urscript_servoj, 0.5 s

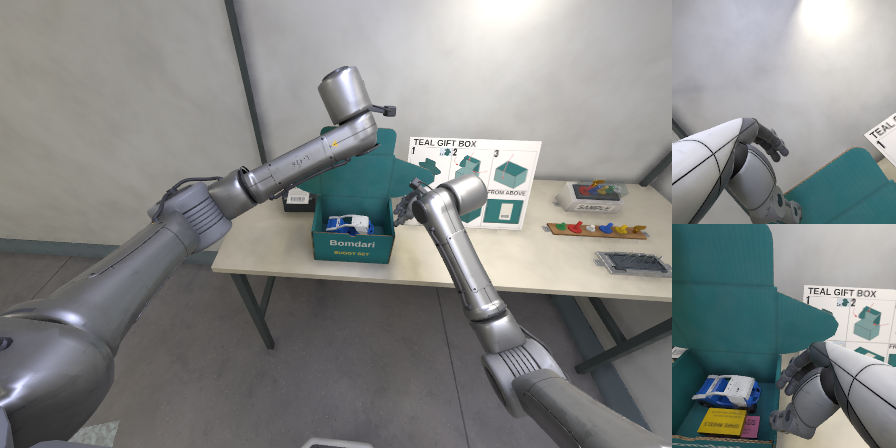R joints 30 14 -17 100 20 -81 56, 705 -122 991, 2 50 -86, 97 -23 -11, 30, tips 15 27 135, 25 73 135, 6 74 136, -11 75 131. L joints 65 22 -48 88 7 -79 63, 820 21 1221, 47 1 -88, -88 -1 -47, 65, tips 12 -10 134, 25 -91 136, 7 -92 135, -11 -43 71. Torso joints 839. Base. Head 5 46. Camera 138 6 1538, 69 6 -72, 9 -100 0
servoj([0.5216, 0.2363, -0.2918, 1.7489, 0.3515, -1.4221, 0.9737]) # right
rq_move(181) # right
set_thumb([0.015, 0.027, 0.135]) # right
set_index([0.025, 0.073, 0.135]) # right
set_middle([0.006, 0.074, 0.136]) # right
set_ring([-0.011, 0.075, 0.131]) # right
servoj([1.1347, 0.3786, -0.8307, 1.5303, 0.1153, -1.3745, 1.0938]) # left
rq_move(94) # left
set_thumb([0.012, -0.010, 0.134]) # left
set_index([0.025, -0.091, 0.136]) # left
set_middle([0.007, -0.092, 0.135]) # left
set_ring([-0.011, -0.043, 0.071]) # left
set_torso([0.839])
set_base([0.000, 0.000, 0.0000])
set_head([0.0868, 0.8005])

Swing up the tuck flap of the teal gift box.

rq_move(182) # right
set_thumb([0.015, 0.027, 0.134]) # right
set_index([0.025, 0.073, 0.136]) # right
set_middle([0.006, 0.073, 0.135]) # right
rq_move(0) # left
set_thumb([0.009, 0.010, 0.133]) # left
set_index([0.025, -0.112, 0.135]) # left
set_middle([0.007, -0.113, 0.135]) # left
set_ring([-0.011, -0.105, 0.132]) # left
set_base([0.000, 0.000, 0.0001])
